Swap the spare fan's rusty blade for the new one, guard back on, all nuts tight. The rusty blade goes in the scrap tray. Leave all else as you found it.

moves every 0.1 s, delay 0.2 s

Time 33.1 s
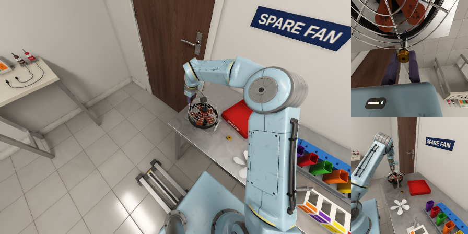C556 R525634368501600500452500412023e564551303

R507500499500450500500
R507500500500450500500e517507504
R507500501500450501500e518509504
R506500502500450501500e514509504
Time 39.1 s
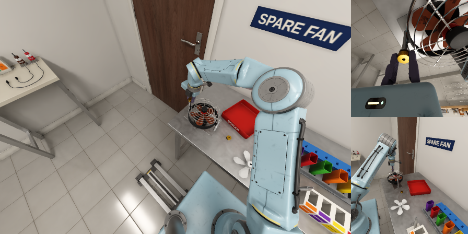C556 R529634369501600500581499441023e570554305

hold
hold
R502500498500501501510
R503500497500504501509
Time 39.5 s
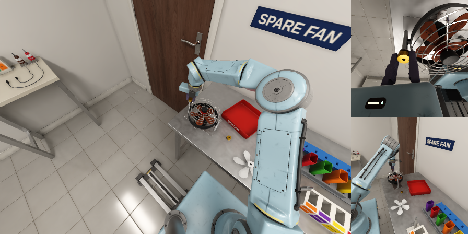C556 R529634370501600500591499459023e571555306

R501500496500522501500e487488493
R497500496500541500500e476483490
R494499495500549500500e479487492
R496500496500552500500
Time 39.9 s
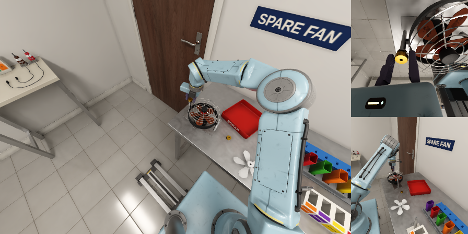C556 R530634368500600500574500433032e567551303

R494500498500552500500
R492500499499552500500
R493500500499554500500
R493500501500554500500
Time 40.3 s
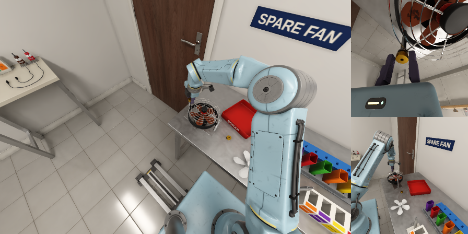C556 R527634367500600500504500400032e560548301

R493500503500554499500
R494500505499555500500
R495500506499555500500
R496500506500557500500
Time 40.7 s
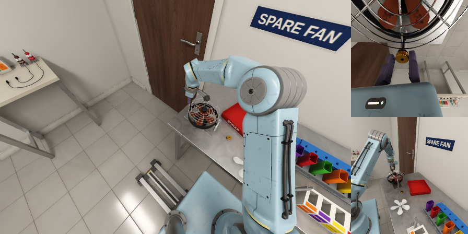C556 R524634368500600500438500422032e552547300

R496500507500557500500
R499500507499557500500
R501500508499558500500
R502500508499559500500
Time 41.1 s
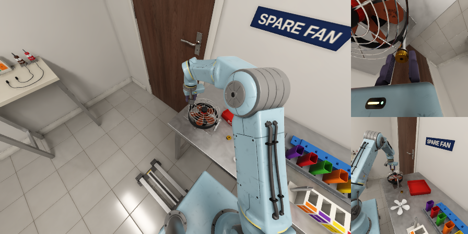C556 R523634371500600500400500496032e544548300

R504500507499559500500
R506501505499558500500
R507500504500558500500
R507500503500559500500
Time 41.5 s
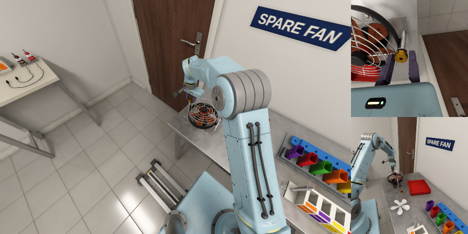C556 R525634374500600500443500582032e537550300

R508500501499559500500
R506500500499549500500
R505500499500536500468
R502500498500521500500
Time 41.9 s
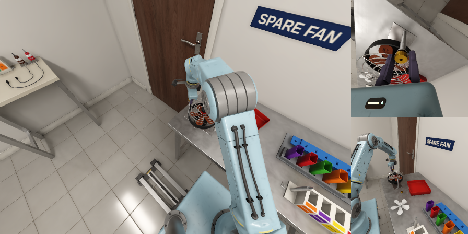C556 R528634375500600500524500597032e532552299

R500500497500506500500
R498500499501481500500
R496500502501456500500
R495500501501443500500
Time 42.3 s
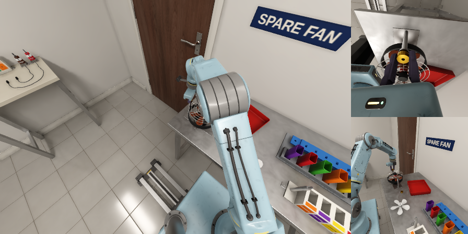C556 R528634373500600500538500593023e531551298

R495500500501440500500
R495500499501440500500
R496500498501441500500
R497500497501440500500
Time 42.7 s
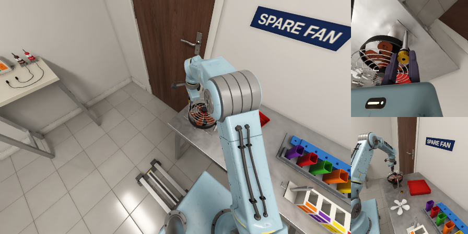C556 R525634373500600499458501591023e537550300

R498500497502441500500
R499500496502440501500
R500500496501439501500
R501500496501442501500
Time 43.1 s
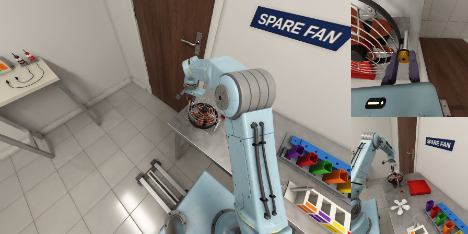C556 R524634371501600500401501513023e544548300

R502500496501442501500
R503500497501442501500
R504500498501443501500
R505500499501445501500
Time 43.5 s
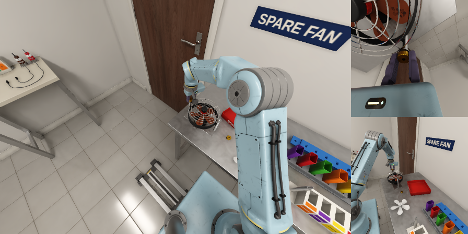C556 R525634369501600500426500433023e551548300

R505500499501445501500
R505500500501445501500
R505500501501446501500
R505500502501447501500
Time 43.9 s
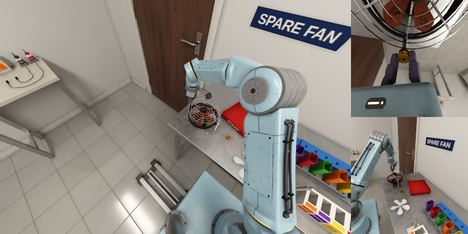C556 R527634368500600500499500400023e559548301

R505500503501447501500
R504500504501448501500
R503500504501449501500
R503500505501449501500e516510507
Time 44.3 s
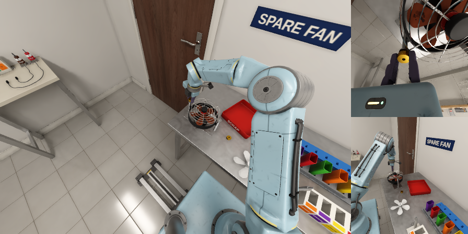C556 R529634369500600500571499429023e565551303

R502500504500463501500e516511507
R501500502500483501500e510507503
hold
hold
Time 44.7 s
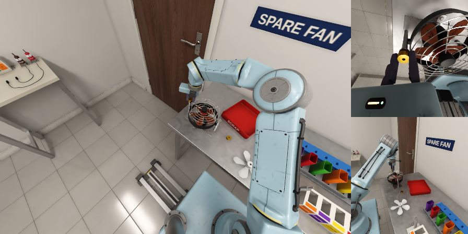C556 R530634370500600500597500474023e570555306

R501500500500501500510
R502500499500501500509
R503500498500504501500
R501500497500521501500e492490494
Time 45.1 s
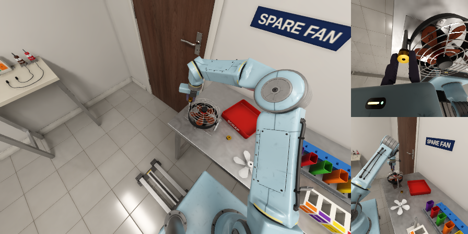C556 R530634370501600500597499475030e570555305

R498500496500539500500
R495499495500548499500
R496500495500551500500
R494500496500551500500
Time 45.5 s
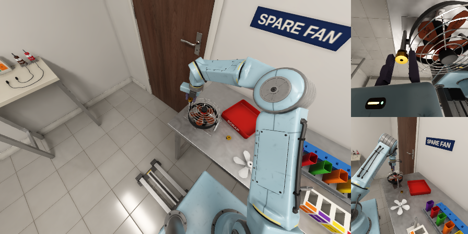C556 R530634369500600500580500440032e566551303

R493500497500552500500
R493500498499552500500
R493500500499552500500
R493500502500553499500
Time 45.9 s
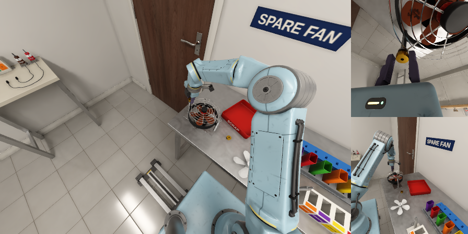C556 R527634367500600500514500401032e560548301

R493500503500554499500
R493499504500555500500
R495500505499556500500
R496500506499557500500
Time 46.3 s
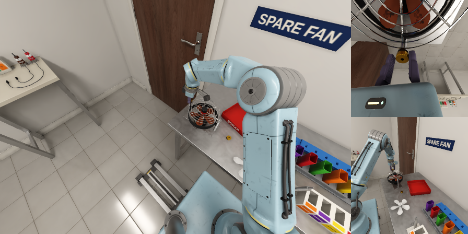C556 R524634368500600500430500428032e552547300

R497500508500557500500
R499500508500558500500
R501501508499558500500
R503501507499558500500
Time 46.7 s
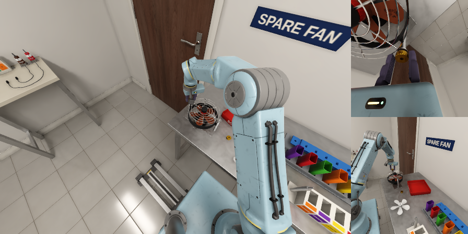C556 R523634371500600500400500497032e544548300

R504500507499560500500
R505499506500559500500
R507500505500559500500
R507501502499559500500
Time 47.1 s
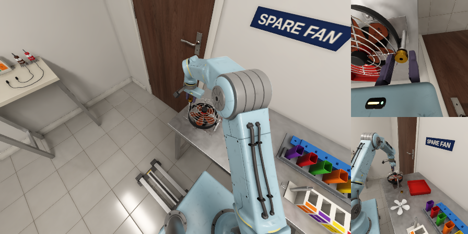C556 R525634374500600500444500583032e537550300

R507501501499552500500
R505500500500540500468
R503499498500525500500
R501500497
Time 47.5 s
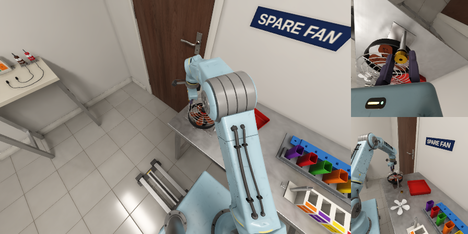C556 R527634375500600500516500599031e532552299

R498500498501486500500
R496499501501460500500
R495499501501445500500
R495499500501441500500
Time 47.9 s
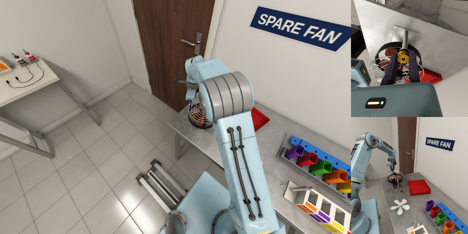C556 R527634373500600499498501600023e533550299

R495499499501440500500
R496499497501439500500
R497499497501440501500
R498498496501440501500
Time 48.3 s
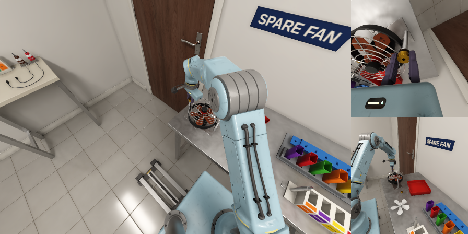C556 R524634372501600499422501562023e540549300

R499498496502441501500
R501498496501442501500
R502498496501441501500
R503498497501442501500
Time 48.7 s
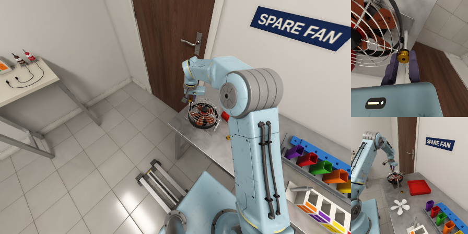C556 R524634370501600499402500481023e547548300

R504498497501444501500
R504498498501444501500
R505498499501445501500
R505498500501446501500
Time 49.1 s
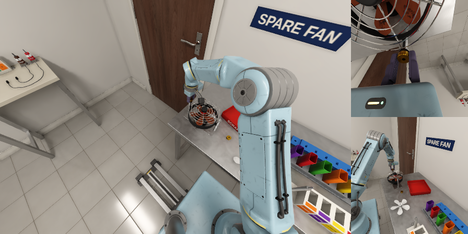C556 R525634368501600499450500413023e554548301

R505497501501446501500
R505497502501446501500
R505497503501447501500
R504497503501448501500
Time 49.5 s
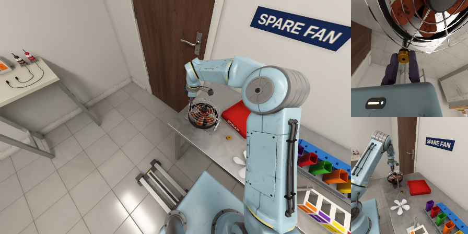C556 R527634368501600499517499402023e561549302

R504497504501448501500
R503497505501448501500
R502497505500449501500e518512507
R501497504500453501500e525518509
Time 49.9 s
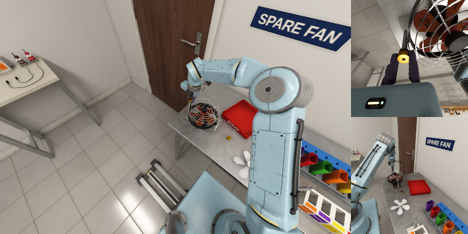C556 R529634369501600500587499450023e567552304

R501497503500473502500e519513506
R501500501500492501500
hold
hold
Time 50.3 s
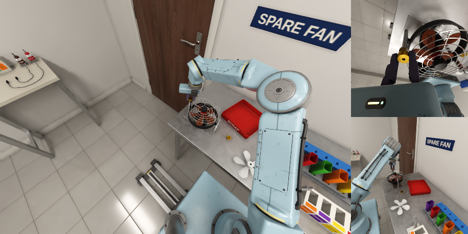C556 R530633371500600500600500492023e573557306

R500497500
R500492500
R500483500
R502476500
